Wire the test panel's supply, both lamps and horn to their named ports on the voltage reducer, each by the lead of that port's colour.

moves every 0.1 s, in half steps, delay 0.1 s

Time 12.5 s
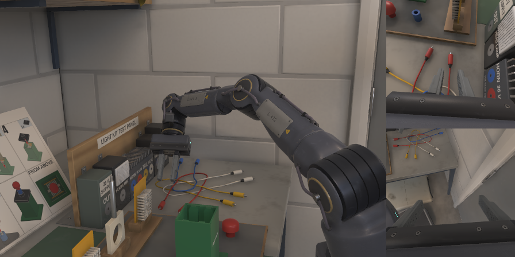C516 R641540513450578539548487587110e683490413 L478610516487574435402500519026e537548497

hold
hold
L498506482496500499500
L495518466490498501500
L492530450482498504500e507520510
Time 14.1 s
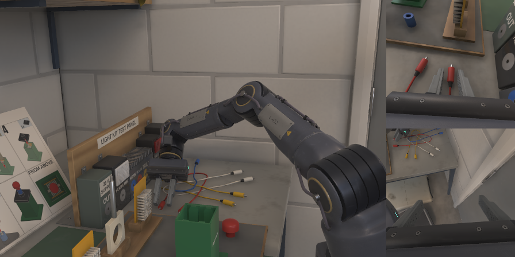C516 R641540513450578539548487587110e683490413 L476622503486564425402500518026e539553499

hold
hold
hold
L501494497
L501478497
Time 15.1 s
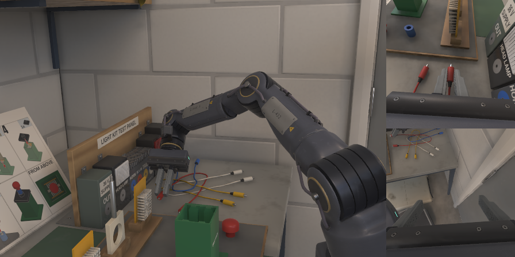C516 R641540513450578539548487587110e683490413 L476614503480564426404500527012e542545498

L502472499500538500500
L504474501500540500500
L506478500501538502500
L509480501501538502500
L509482503500538500500e546458481
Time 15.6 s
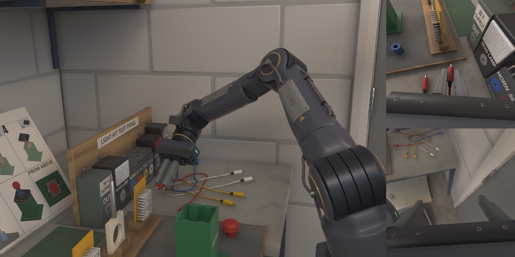C516 R641540513450578539548487587110e683490413 L477607503454564439420500560012e556529494

L509482508500538500500e543464482
L502486514500538500500
L496492520500538500500
L493496523500538500500
L491498524500538500500
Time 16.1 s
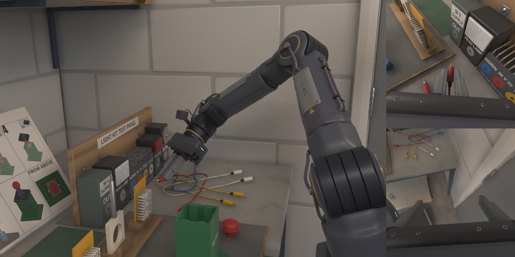C516 R641540513450578539548487587110e683490413 L477604506438564455442500581012e563522490

L491498524500538500500
L491498524502538499500
L491500526503538501500
L494502527501538502500
L497504528500538500500
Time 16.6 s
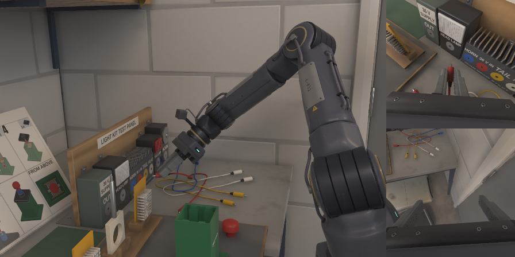C516 R641540513450578539548487587110e683490413 L475604513427564479472500596012e566518486

L498506526500538500500
L498508526500538500500
L498512528500538500500
L494514527502538499500
L489518525502536499500
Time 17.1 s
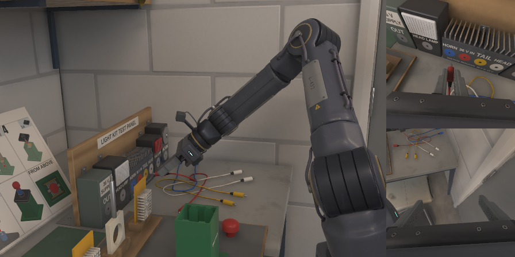C516 R641540513450578539548487587110e683490413 L474606521424564504506500600012e568516485

L480522521500530500500
L474526517500522500500
L472524511
L477518507
L487508504
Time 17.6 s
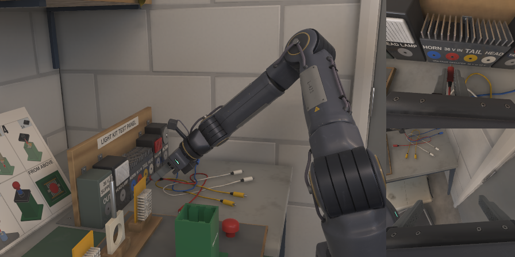C516 R641540513450578539548487587110e683490413 L469612526427565522528500596012e566523490

hold
hold
L501498497500502500500
hold
hold
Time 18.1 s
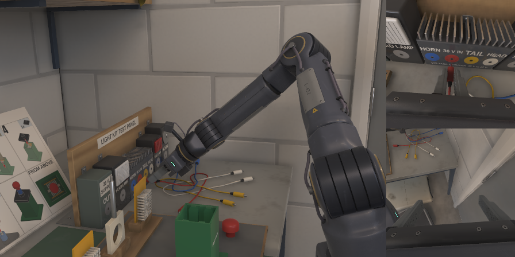C516 R641540513450578539548487587110e683490413 L467613527427565522529500596012e565524491

L494500500501500502500
L486500502501500504500
L483500505
L485498505
L486498502
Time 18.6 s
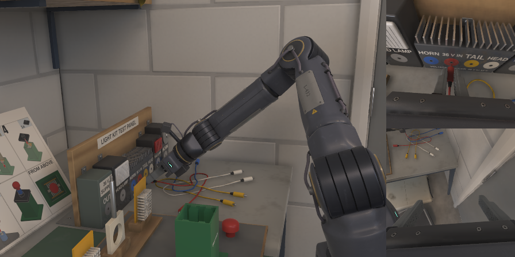C516 R641540513450578539548487587110e683490413 L464614528426563523529500596012e565526493

L485498500
L486498502
L482498504
L477498505
L473498507
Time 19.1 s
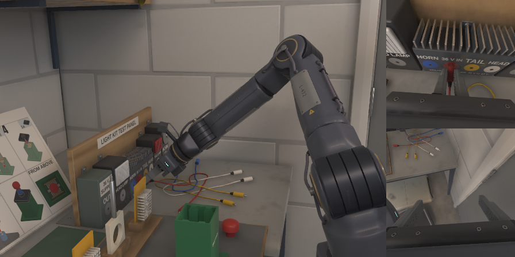C516 R641540513450578539548487587110e683490413 L462614528426564522529500596012e560525492

L478498505
hold
L488498502
L496498499
L499498498
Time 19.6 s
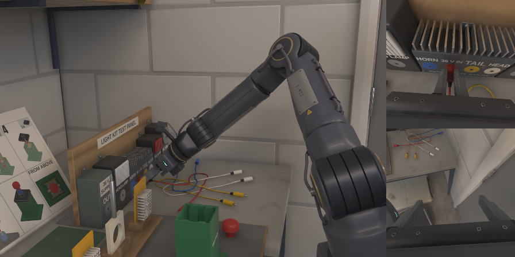C516 R641540513450578539548487587110e683490413 L462614528427565522529500596012e557524491

L501498497
hold
hold
L501498497501500502514
hold
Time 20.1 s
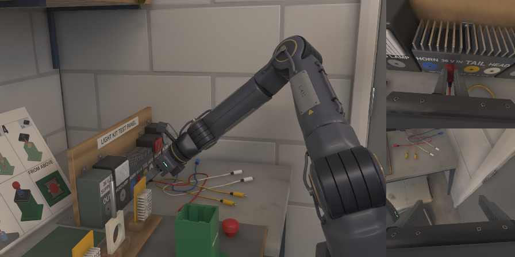C516 R641540513450578539548487587110e683490413 L462614528426563523529500596012e561526492

hold
hold
hold
hold
L503494497
L515482493
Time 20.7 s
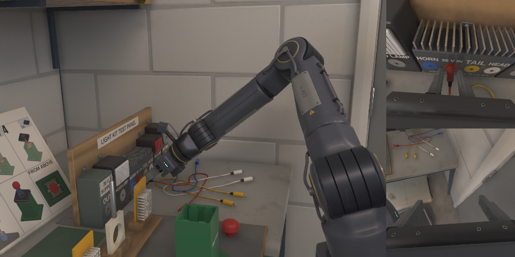C516 R641540513450578539548487587110e683490413 L462614528426563523529500596026e562527493

L525468488499498498500
L532462483498486494500
L531466479499472490500
L531476478498464486500e464454455
L528486476497462484500e471474469
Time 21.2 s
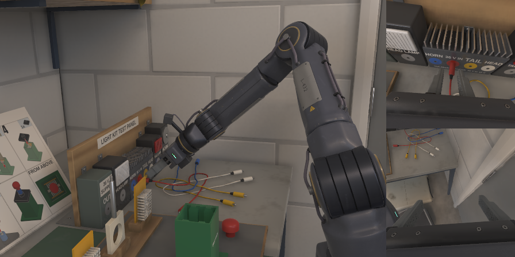C516 R641540513450578539548487587110e683490413 L468607525426566515520500598026e560516484

L526494475499462484500e475486481
L524498471501462483500e479494488
L522500472501462483500
L523502474501462485500
L522502476504464486500
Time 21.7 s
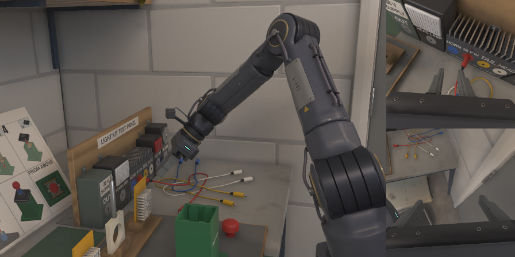C516 R641540513450578539548487587110e683490413 L474606519436576491487500599026e554512479

L524502476506462486500
L522500476506462486500
L523500480506462486500
L525500479506464486500
L525502479508464487500
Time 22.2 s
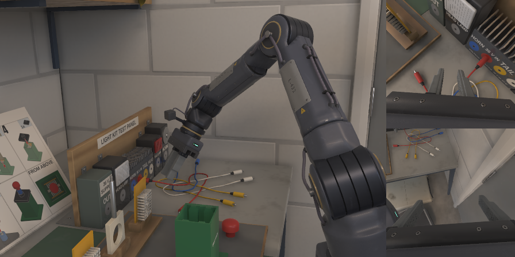C516 R641540513450578539548487587110e683490413 L480606514451584476455500589026e550513479

L526500481508462487500
L526502481509462489500
L528502483511464488500
L530504482512462490500
L530506482512462490500
